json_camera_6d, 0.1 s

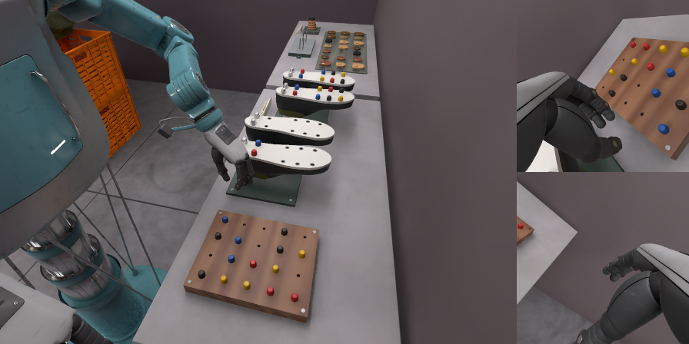R -194 190 308, 1 73 68, 94 22 -26, 96, tips 15 -12 123, 21 106 124, 4 106 125. L -60 18 689, 2 73 68, -86 -34 38, 22, tips 15 -28 124, 24 -65 126, 7 -66 126. Base. Camera 586, -1 -73 -68
{"right": {"position": [-0.194, 0.190, 0.308], "rotation": [0.343, -0.643, 0.685, 0.939, 0.223, -0.260], "gripper": 0.096, "thumb": [0.015, -0.012, 0.123], "index": [0.021, 0.106, 0.124], "middle": [0.004, 0.106, 0.125]}, "left": {"position": [-0.060, 0.018, 0.689], "rotation": [-0.514, 0.592, -0.621, -0.858, -0.341, 0.385], "gripper": 0.022, "thumb": [0.015, -0.028, 0.124], "index": [0.024, -0.065, 0.126], "middle": [0.007, -0.066, 0.126]}, "base": [0.000, 0.000, 0.000]}

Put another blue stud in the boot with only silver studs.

{"right": {"position": [-0.194, 0.190, 0.308], "rotation": [0.342, -0.644, 0.684, 0.939, 0.223, -0.260], "gripper": 0.096, "thumb": [0.015, -0.012, 0.123], "index": [0.021, 0.106, 0.124], "middle": [0.004, 0.106, 0.125]}, "left": {"position": [-0.076, 0.065, 0.696], "rotation": [-0.594, 0.557, -0.581, -0.805, -0.396, 0.443], "gripper": 0.022, "thumb": [0.014, -0.028, 0.124], "index": [0.024, -0.066, 0.126], "middle": [0.007, -0.066, 0.125]}, "base": [0.000, 0.000, 0.000]}
